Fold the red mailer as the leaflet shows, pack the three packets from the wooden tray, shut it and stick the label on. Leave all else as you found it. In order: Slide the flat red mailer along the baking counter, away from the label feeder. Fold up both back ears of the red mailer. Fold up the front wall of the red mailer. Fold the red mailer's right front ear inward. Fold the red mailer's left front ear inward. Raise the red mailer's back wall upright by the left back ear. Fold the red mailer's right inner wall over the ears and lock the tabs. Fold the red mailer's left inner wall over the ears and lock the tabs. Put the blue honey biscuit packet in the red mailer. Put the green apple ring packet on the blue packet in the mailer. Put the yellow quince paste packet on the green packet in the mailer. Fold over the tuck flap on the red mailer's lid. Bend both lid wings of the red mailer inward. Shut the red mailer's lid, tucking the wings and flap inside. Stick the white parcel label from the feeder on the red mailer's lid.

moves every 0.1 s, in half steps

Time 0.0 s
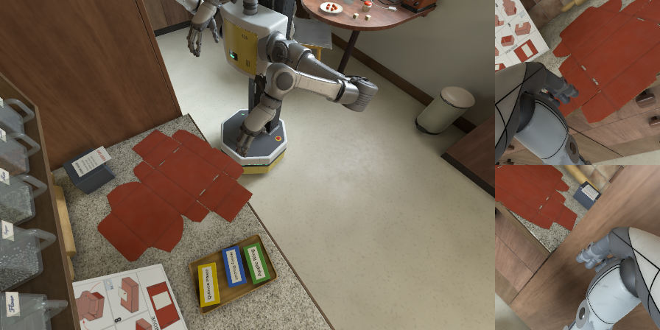C558 R460633480500600500432500427104t509490633i525612635m507613635r489613631e395578525 L504656374500600500569500573104t509510633i525388635m507387635r489387631e602638413

R501498504 L501498504
B500502500
B499507498
R501500502 L501498502 B498514496
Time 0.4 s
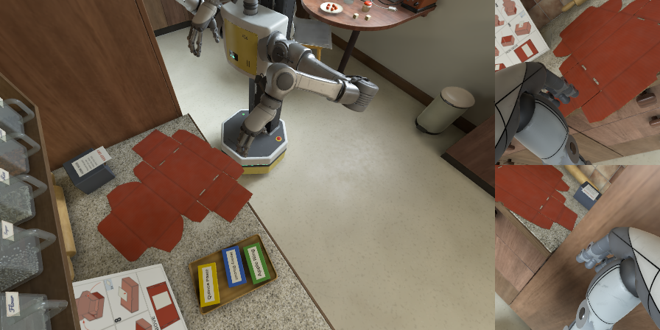C558 R460632479500600500431500427104t509490633i525612635m507613635r489613631e396578525 L505656373500600500569500573104t509510633i525388635m507387635r489387631e603639412

B496521495
B495529494
B494536492
B494542490
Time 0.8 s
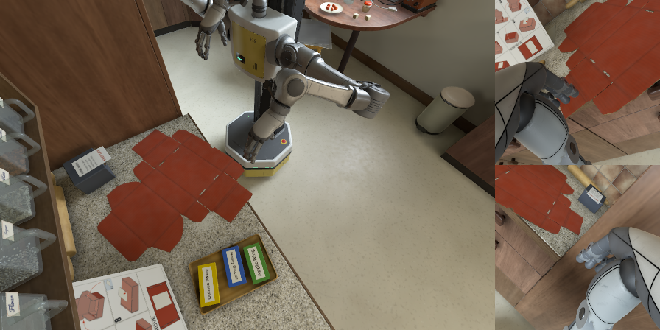C558 R469633474500600500430500428104t509490633i525612635m507613635r489613631e406578520 L511656367500600500570500571104t509510633i525388635m507387635r489387631e610639404

B493547488
B492552487
B491557486
B490561485
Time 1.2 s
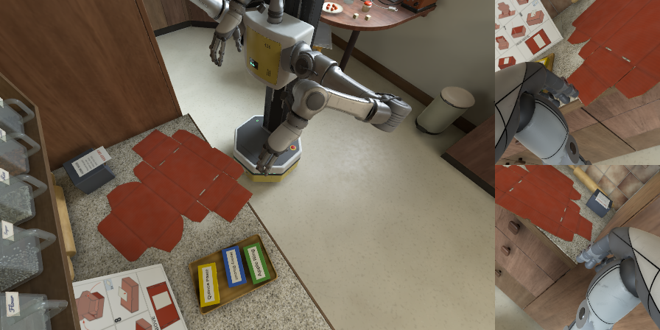C558 R486633461500600500427500432104t509490633i525612635m507613635r489613631e422578512 L524656353500600500573500568104t509510633i525388635m507387635r489387631e622639388

B490565484
B490568484
B490569484
B489570483
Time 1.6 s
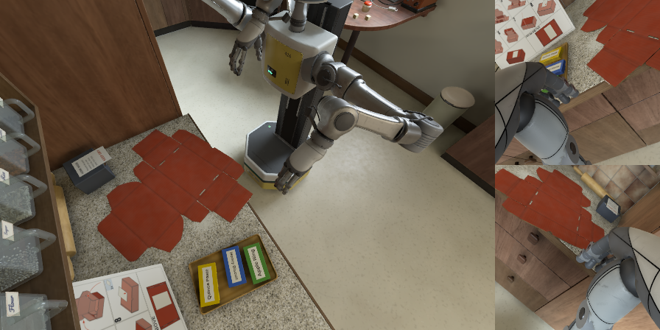C558 R506633446500600500424500435104t509490633i525612635m507613635r489613631e444578500 L538657336500600500576500565104t509510633i525388635m507387635r489387631e638638367

B489571483
B489571483
B489569484
B490567484
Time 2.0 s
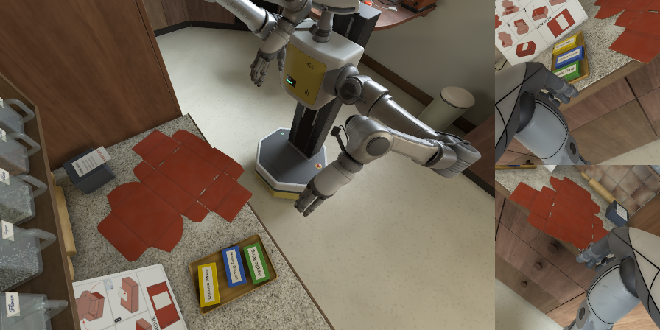C558 R525633430500600500421500439104t509490633i525612635m507613635r489613631e466578487 L553657318500600500579500561104t509510633i525388635m507387635r489387631e654638344

B490565484
B491562485
B491557486
B492552487
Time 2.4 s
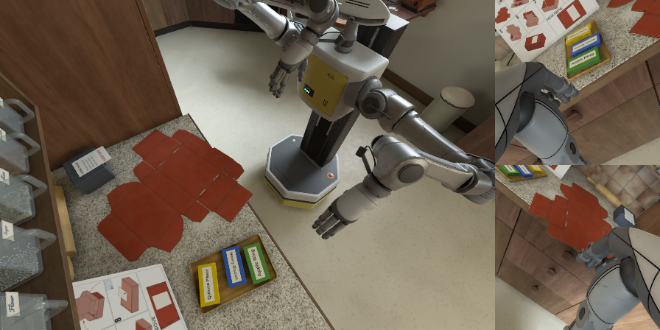C558 R539633416500600500419500442104t509490633i525612635m507613635r489613631e485578474 L563656304500600500581500558104t509510633i525388635m507387635r489387631e666638323

R499498504 B492547489
B493542490
B494535492
B496528493
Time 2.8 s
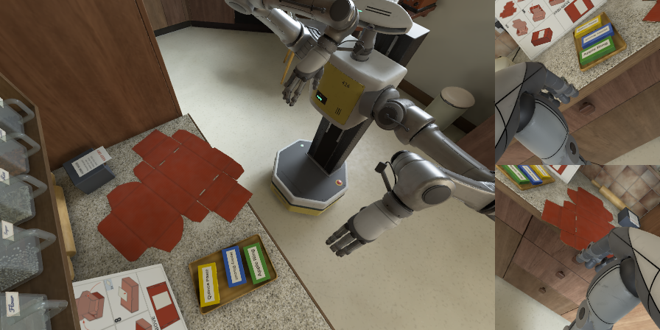C558 R551632404500600500417500445104t509490633i525612635m507613635r489613631e498578465 L571657291500600500583500555104t509510633i525388635m507387635r489387631e674638309

B497522495
B498515496
B499507498
hold
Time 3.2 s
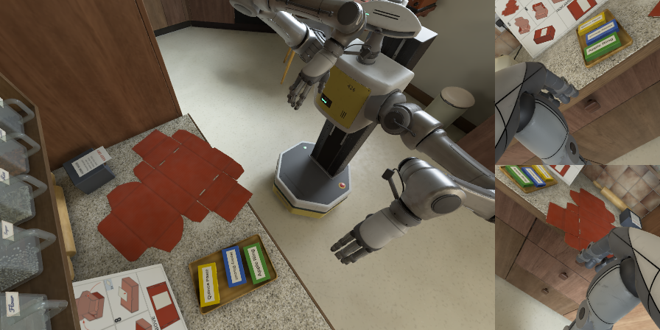C558 R554633401500600500416500445104t509490633i525612635m507613635r489613631e503578461 L573657288500600500584500555104t509510633i525388635m507387635r489387631e677638303

hold
hold
hold
hold
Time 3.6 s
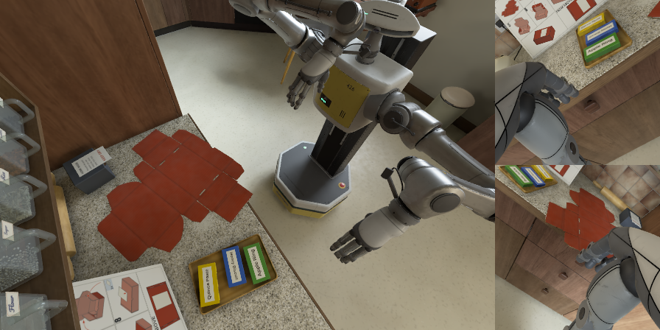C558 R554633401500600500416500445104t509490633i525612635m507613635r489613631e503578461 L573656288500600500584500555104t509510633i525388635m507387635r489387631e677638303

R501492502e498496499 L501492504e498494499
R499478504e498482501 L501476504e498480499
R500460506e500466500 L501458504e498464499
R501448504e500456500 L501446504e498454499
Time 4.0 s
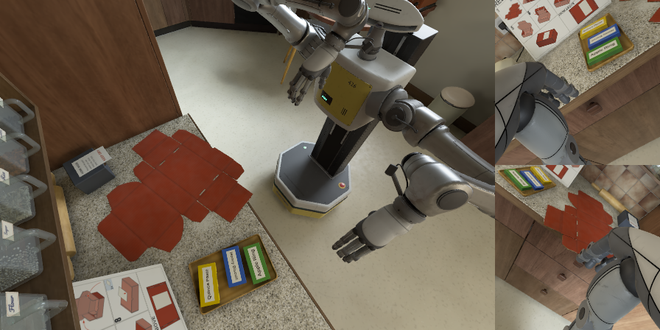C558 R554627401500600500416500445104t509490633i525612635m507613635r489613631e503574461 L573651288500600500584500555104t509510633i525388635m507387635r489387631e677634303

R501444504e500454500 L501442504e498448499
R501450502e500456500 L501448502e498452499
R501458502e499460498 L501456502e498458499
R501470504e496464495 L501470504e500468500
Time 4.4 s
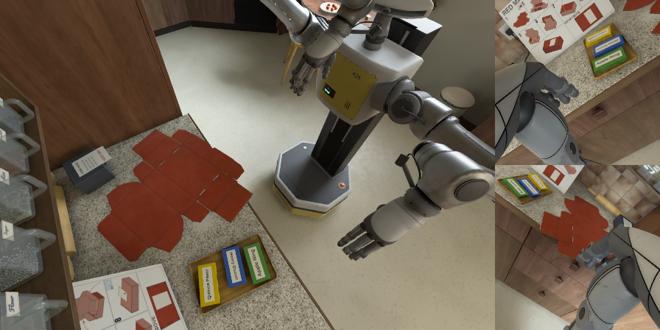C558 R554617401500600500416500445104t509490633i525612635m507613635r489613631e503564462 L573641288500600500584500555104t509510633i525388635m507387635r489387631e677624303

R501486504e496480493
hold
hold
L501496502
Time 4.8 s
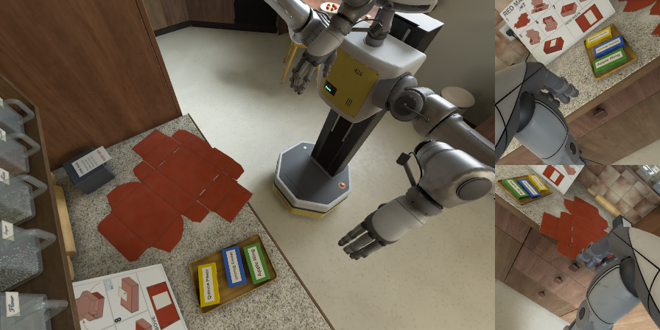C558 R554616401500600500416500445104t509490633i525612635m507613635r489613631e503562461 L573640288500600500584500555104t509510633i525388635m507387635r489387631e677622303

hold
hold
R502500501499500496500
R504504499497502490500
R506510494496506480500
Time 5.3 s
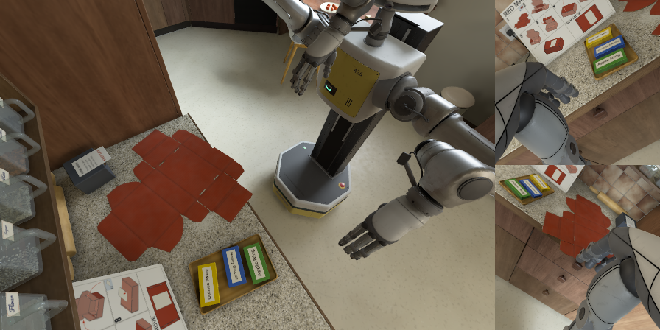C558 R555617401505600499416503446104t509490633i525612635m507613635r489613631e502563461 L573640288500600500584500555104t509510633i525388635m507387635r489387631e677622303

R509514489493508471500e475528508
R513514481492512461500e469536514
R516514478489516451500e462546518
R517512472486520441500e456558520
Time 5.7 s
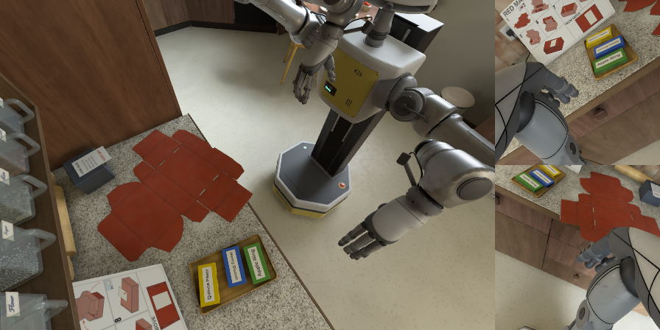C558 R559620395534594491416526453104t509490633i525612635m507613635r489613631e496570463 L573640288500600500584500555104t509510633i525388635m507387635r489387631e677622303

R515506466485526431500e451568525
R511498459484534421500e449578532
R503488453487540414500e448586537
R486478448486546406500e451594544
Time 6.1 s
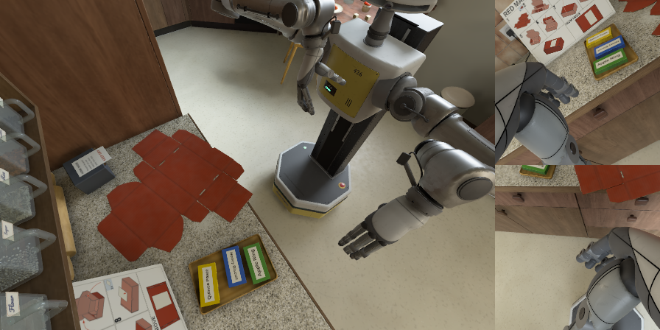C558 R562619387570566473429562467104t509490633i525612635m507613635r489613631e486584469 L573640288500600500584500555104t509510633i525388635m507387635r489387631e677622303

R466468441486554400500e453604552
R435462438487562393500e458610563
R399460436489568388500e466614567
R357466441489574382500e473618577
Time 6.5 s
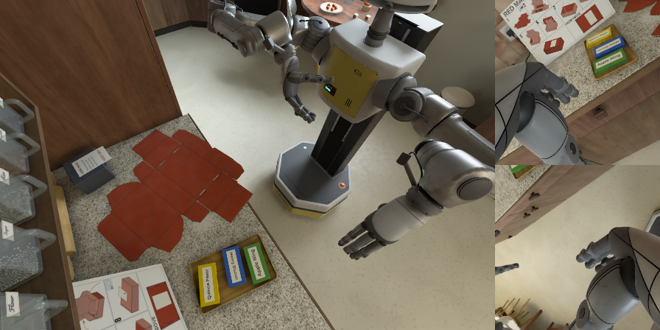C558 R547607370573495432489598481104t509490633i525612635m507613635r489613631e477605481 L573640288500600500584500555104t509510633i525388635m507387635r489387631e677622303

R316482451490580378500e483620582
R278502471490584376500e493618588
R257522492487584374500e503610580
R257534511481582374500e510598568
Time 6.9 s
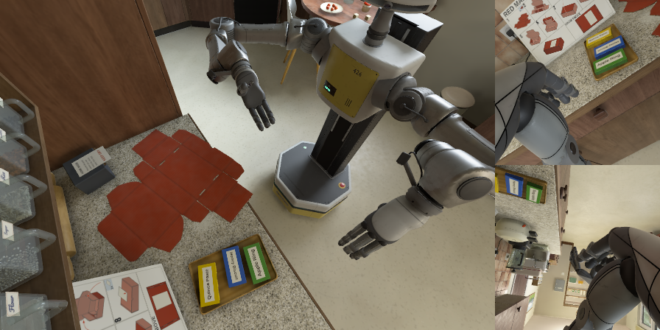C558 R505606362510456411549580466104t509490633i525612635m507613635r489613631e476628498 L572640288500600500584500555104t509510633i525388635m507387635r489387631e677622303

R273538525476576378500
R299538527471570383500
R331542522468566386500e509572489
R364550512471560390500e507566460
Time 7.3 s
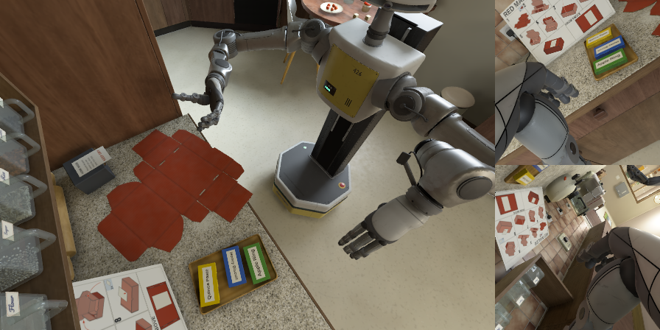C558 R459614367433468433565517426104t509490633i525612635m507613635r489613631e478644503 L572640288500600500584500555104t509510633i525388635m507387635r489387631e677622303

R394568507475556390500e505558448
R422582505480552391500e505548442
R448590509480550393500e507542439
R469590516479552398500e506532444
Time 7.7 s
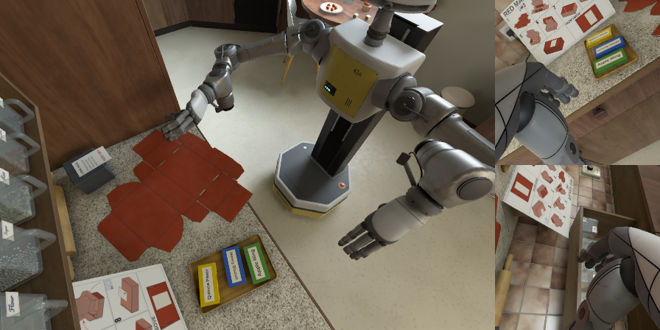C558 R438636370411534468518463409104t509490633i525612635m507613635r489613631e479654493 L573640288500600500584500555104t509510633i525388635m507387635r489387631e677622303

R485586526479554402500e506524452
R495576533477556411500e505516461
R503564539476558420500e505514463
R508554541476560428500e505512467
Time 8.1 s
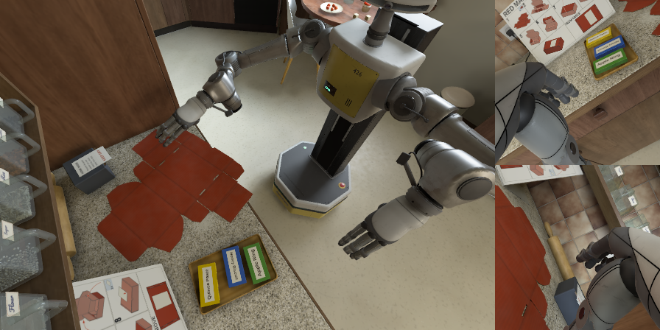C558 R438654378439579489456456422104t509490633i525612635m507613635r489613631e480658485 L573640288500600500584500555104t509510633i525388635m507387635r489387631e677622303

R512544540477558438500e504506472
R513534538481556449500e502502479
R515526535483552457500e502502479
R514520533487546464500e502502479
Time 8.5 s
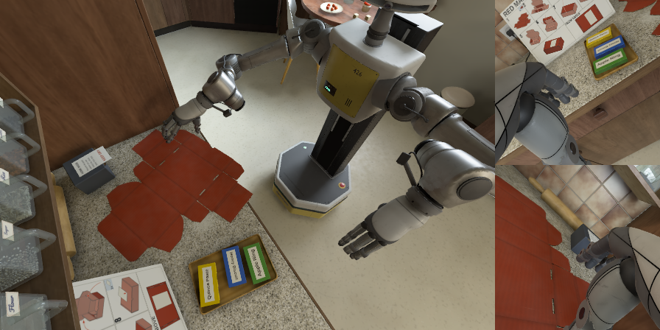C558 R442662385468595495418470452104t509490633i525612635m507613635r489613631e481659481 L573640288500600500584500555104t509510633i525388635m507387635r489387631e677622303

R515516529489540472500e502502480
R513512523494534479500e501500483
R512508519495528485500e502500485
R508504514497520489500e501498489
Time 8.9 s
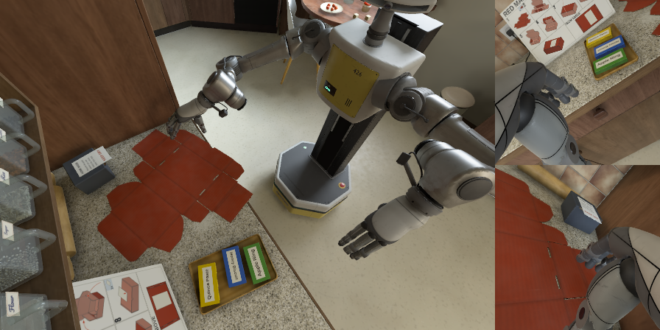C558 R444665390481598496405481474104t509490633i525612635m507613635r489613631e481660479 L573640288500600500584500555104t509510633i525388635m507387635r489387631e677622303

R505502509498510494500
R502500506499504498500
R501498504
hold
hold
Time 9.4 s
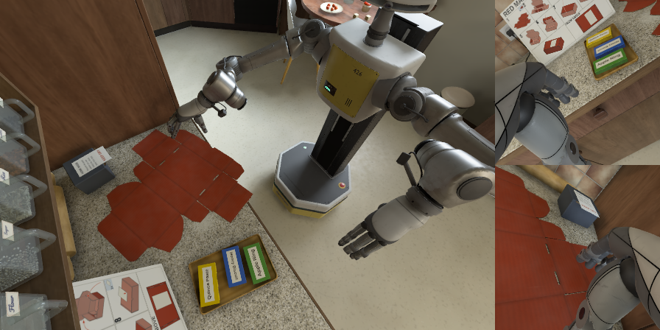C558 R445666390483598496404482477104t509490633i525612635m507613635r489613631e481660478 L573640288500600500584500555104t509510633i525388635m507387635r489387631e677622303

hold
hold
R501498504
R502496506
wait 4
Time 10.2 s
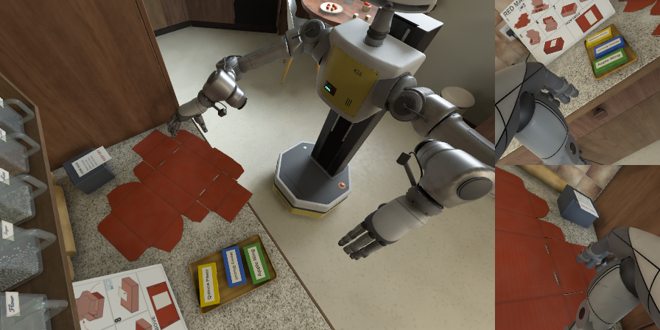C558 R445665391483598496404482477104t509490633i525612635m507613635r489613631e481660479 L573640288500600500584500555104t509510633i525388635m507387635r489387631e677622303

Li498500500m499513500r500505501
Li495500500m498542489r499529498
Li493500500m500559463r499563474
Li494500500m501545449r500560447
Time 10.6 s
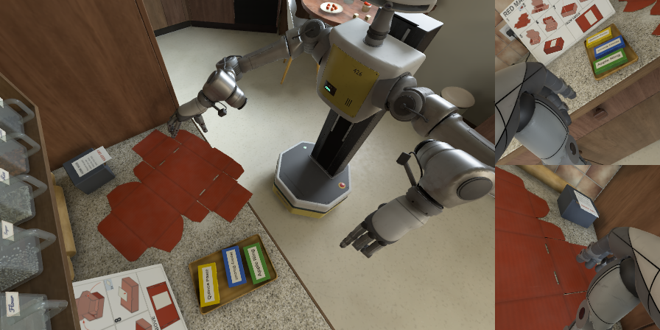C558 R445665391483598496404482477104t509490633i525612635m507613635r489613631e481660479 L573640288500600500584500555078t509510633i519388635m505444609r485441616e677622303

Lm502519461r505531450
Lr501506473
Lm500501495r500501492
Lr500500494
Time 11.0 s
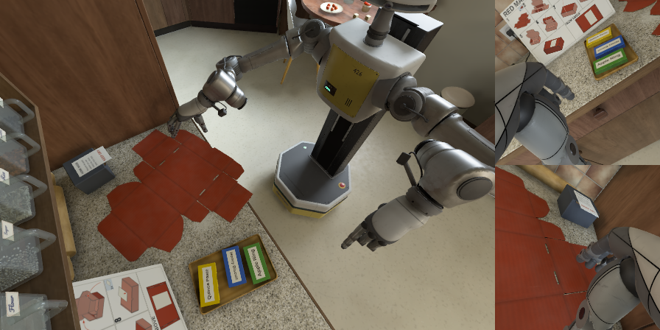C558 R445665391483598496404482477104t509490633i525612635m507613635r489613631e481660479 L573640288500600500584500555073t509510633i517388634m506453581r489458575e677622303

hold
Rm500499500
Ri497500500m499484499r500491501
Ri494500500m498457486r499460495
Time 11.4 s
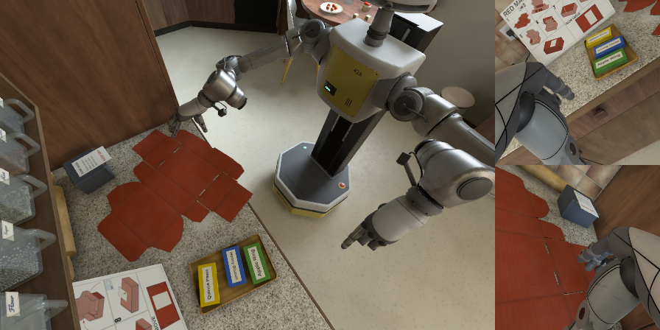C558 R445665391483598496404482477100t509490633i523612635m506600635r489606632e481660479 L573640288500600500584500555073t509510633i517388634m506453580r489457571e677622303

Ri493500500m500443462r500435467
Ri495500499m502457450r500447446
Rm502481464r502476454
Rr501496477
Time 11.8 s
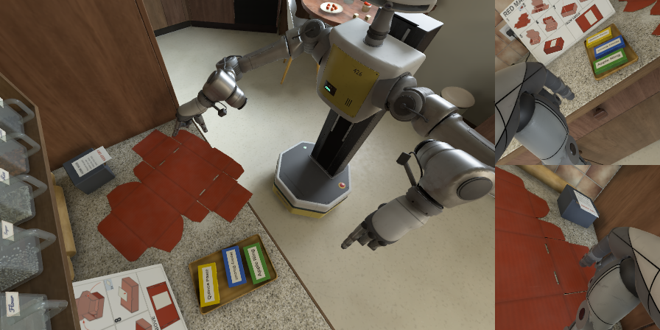C558 R445665391483598496404482477072t509490633i517608636m507547583r489543578e481660479 L573640288500600500584500555073t509510633i517388634m506453580r489457571e677622303

Rm500499495r501499493
Rm500500498r500501495
hold
Rt500502500i499503499 Lt501498501i500502501
